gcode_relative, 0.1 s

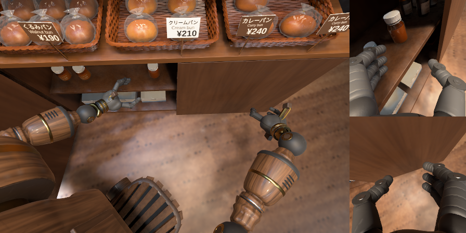R 748 -18 503, 47 49 -73, 59 -80 -15, 57, tips 0 -38 145, 23 36 147, 0 37 147, -23 37 146. L 412 465 440, 93 -1 -38, -14 -94 -32, 80, tips 0 50 145, 23 -48 146, 0 -48 146, -23 -48 147. Camera 311 55 1254, 19 21 -96, 74 -68 0

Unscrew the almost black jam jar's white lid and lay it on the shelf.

M2
